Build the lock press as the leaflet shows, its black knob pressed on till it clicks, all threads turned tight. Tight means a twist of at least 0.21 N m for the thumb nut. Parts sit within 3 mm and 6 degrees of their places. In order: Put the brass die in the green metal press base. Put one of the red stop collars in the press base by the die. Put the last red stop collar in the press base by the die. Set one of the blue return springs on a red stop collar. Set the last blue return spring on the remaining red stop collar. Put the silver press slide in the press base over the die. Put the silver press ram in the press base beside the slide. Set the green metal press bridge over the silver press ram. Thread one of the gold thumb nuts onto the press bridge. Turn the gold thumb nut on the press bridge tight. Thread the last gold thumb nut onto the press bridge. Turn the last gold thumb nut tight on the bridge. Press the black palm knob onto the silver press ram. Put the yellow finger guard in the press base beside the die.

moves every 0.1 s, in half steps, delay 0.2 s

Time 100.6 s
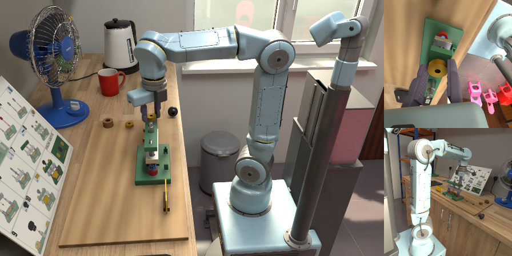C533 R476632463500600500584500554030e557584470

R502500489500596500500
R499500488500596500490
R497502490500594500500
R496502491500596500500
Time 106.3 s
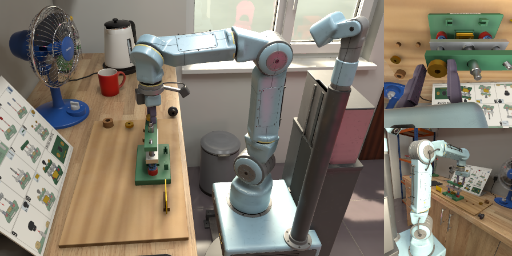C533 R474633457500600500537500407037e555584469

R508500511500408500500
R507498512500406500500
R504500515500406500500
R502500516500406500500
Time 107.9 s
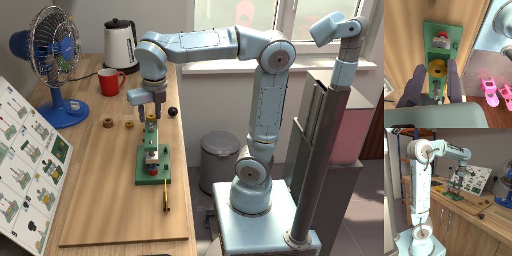C533 R476633462500600500594500534037e557584470

R497502490500594500500
R494500489500594500500
R494500489500594500492
R491500492500594500500
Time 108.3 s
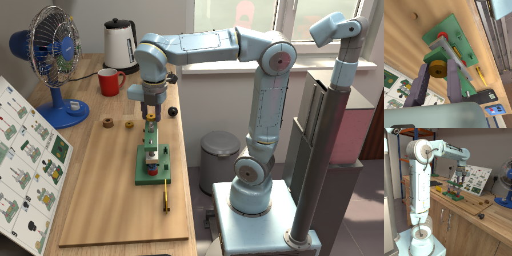C533 R476633460500600500593500463029e557584469

R490500493500594500500
R488500494500594500505
R488500497501594502500
R487500500500594503500
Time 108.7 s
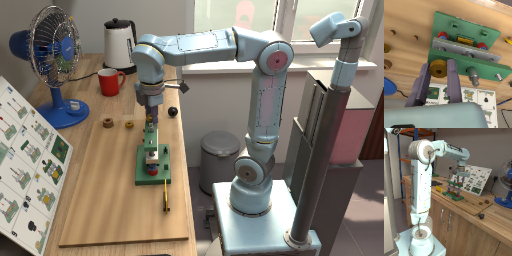C533 R474633458501600500545500411027e555584469

R486500501498596501500
R486500505500596500500
R488500507500594500500
R487500510500596500500
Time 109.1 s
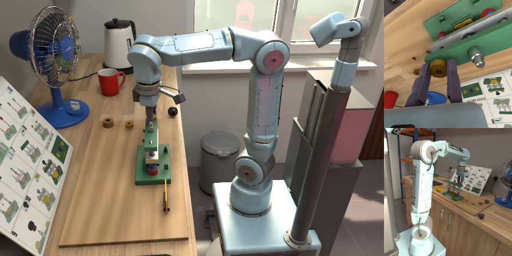C533 R472633457500600500474500403027e552584471

R488500511500598500500
R491500514501598502500
R494500515501598502500
R496500518500600500500
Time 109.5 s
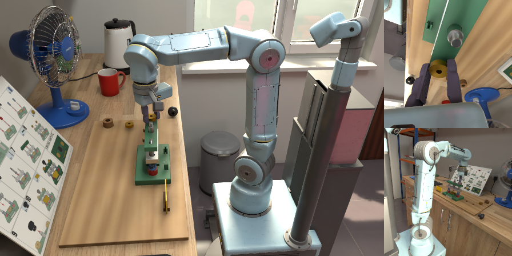C533 R470633458501600500416500445027e550584472

R499500518500602500500
R502500519501602502500
R506500518501604502500
R508500517500604500500e514500485
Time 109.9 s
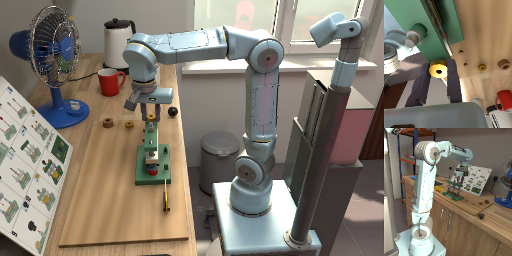C533 R469633461501600500402501519027e550584472

R511500514500602500500
R514500515501612502500
R516500511500608500500
R514500509500594500500
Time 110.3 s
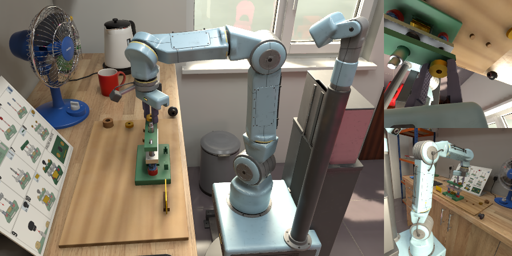C533 R470633463500600500443500582027e552584470

R510500507502554499500
R506500505
hold
hold
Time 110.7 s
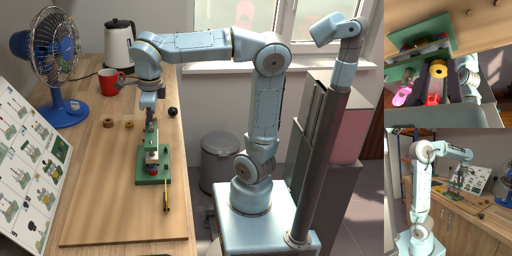C533 R472633464500600500504500600027e554584467

R501500502500500500500
hold
hold
hold
R500500500500500500500
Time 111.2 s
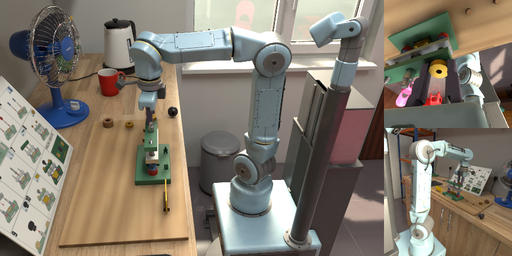C533 R472633464500600500506500600027e554584467

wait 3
R502500503500498500510
R502500506500488500509
R496500505502452499500
R488500501502414499500
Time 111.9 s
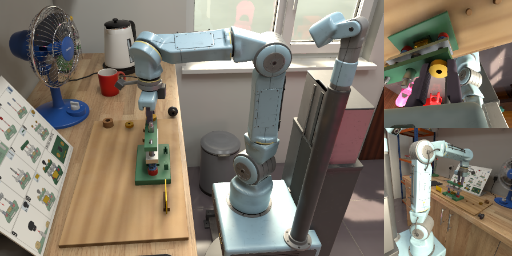C533 R472633464500600500504500600029e554584467

R486500498500398500500
R488500494500396500500
R488500491500396500500
R489500488500396500500
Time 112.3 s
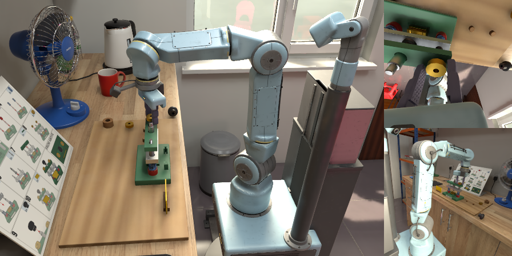C533 R470633464500600500444500583036e552584470

R492500486502396499500
R496500485502396499500
R501500484500398500500
R502500486500398500500
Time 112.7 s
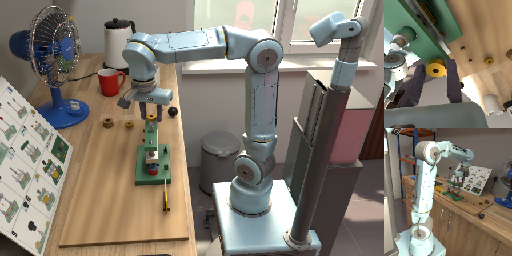C533 R468633462500600500402500518036e550584473

R505500486500398500500
R508500487500400500500
R510500487502402499500
R511500492502404499500
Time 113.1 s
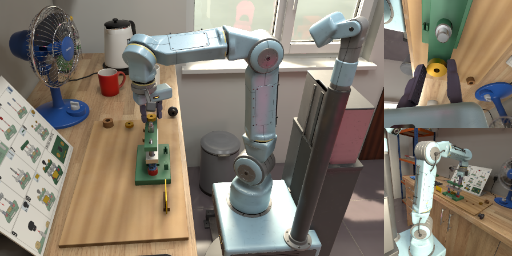C533 R469633459500600500418500443036e550584472

R512500493500406500500
R515500496500406500500
R514500499500406500500
R513500500500406500500e516500485
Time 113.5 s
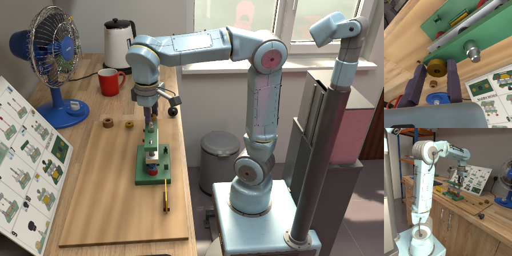C533 R472633457500600500476500403036e552584471

R512500503500408500500
R514500505500410500500
R513498508500410500500
R510500510501410502500
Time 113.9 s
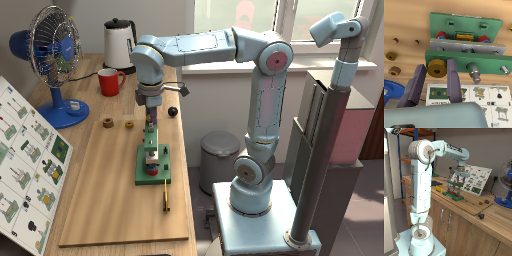C533 R475633457500600500546500411036e555584469

R507500512501406502500
R507500512500406500500
R505500514502406499500
R501500514502406499500
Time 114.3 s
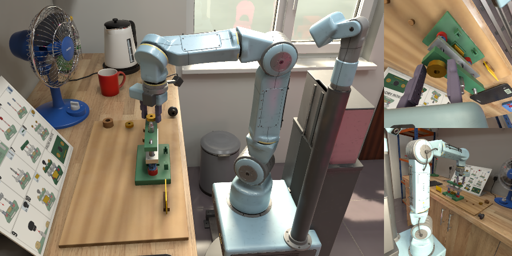C533 R477633459500600500592500462036e558584468

R497500512500404500500
R494500512500404500500
R493500510500414500500
R494500505500452500500
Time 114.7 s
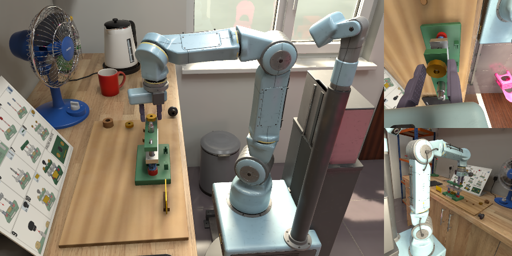C533 R477633462500600500595500532036e558584470

R498500501500486500500
R500500500
hold
R499500498500512500488
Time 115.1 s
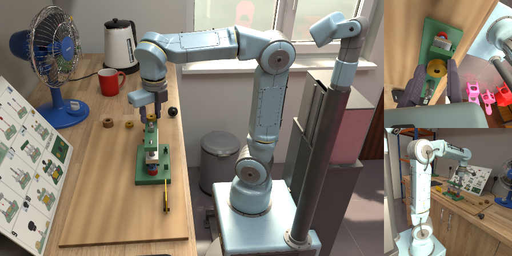C533 R476633463500600500580500560036e557584471

R502500493500548500500
R506500491500580500500
R504500489500592500492e506502488
R504500489500596500500
